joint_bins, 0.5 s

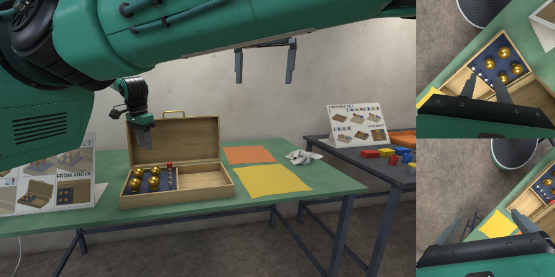R joints 148 83 -126 122 -73 105 -141, 406 -433 478, 0 0 -100, 0 100 0, 110. L joints 88 16 -103 122 76 -81 96, 394 -15 243, 9 -1 -100, 21 98 1, 40. Torso joints 779. Base. Camera -118 -578 494, 83 48 -30, 49 -87 -2

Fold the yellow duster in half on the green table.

128 128 128 128 128 128 128 255 128 128 128 128 128 128 128 93 128 131 89 139
